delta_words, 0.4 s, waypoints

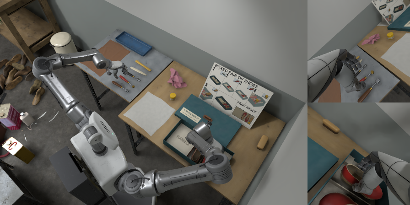R 316 1432 551, 0 100 -1, 79 0 -62, 41, tips 14 21 134, 25 78 135, 7 78 135, -12 82 131. L -290 1299 1083, 1 100 0, -78 1 -63, 45, tips 14 -20 134, 25 -81 135, 6 -81 135, -11 -82 131. Base. Camera 1493, -4 84 55, 100 4 0

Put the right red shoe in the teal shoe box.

R left 1 down 26 away 1 tipaway 0 close 14t503532491i499483496m499491497r500494499 L right 0 tipaway 0 open 1t500500500i500500500m500500500r500500500 B500500500
